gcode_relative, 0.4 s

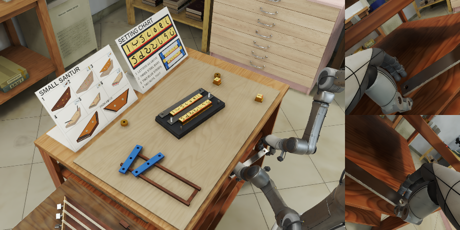R 461 -268 495, 16 -14 -98, 94 -29 20, 22, tips 16 33 133, 25 71 135, 7 71 134, -11 47 60. L 530 -49 488, 16 -14 -98, -93 30 -20, 47, tips 13 -19 134, 26 -82 135, 7 -83 135, -11 -44 71. Base. Camera 222 919 1843, 41 -59 -70, -82 -57 0

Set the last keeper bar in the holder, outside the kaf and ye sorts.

T1 G91 G1 X0.0 Y0.0 Z0.0 A0.0 B0.0 C0.0 S6.9
T2 G91 G1 X3.5 Y-2.7 Z-6.6 A0.0 B0.0 C0.0 S43.2
T2 M100 (thumb) 0.7 -2.4 0.1
T2 M100 (index) 0.0 2.7 0.0
T2 M100 (middle) 0.0 2.7 0.0
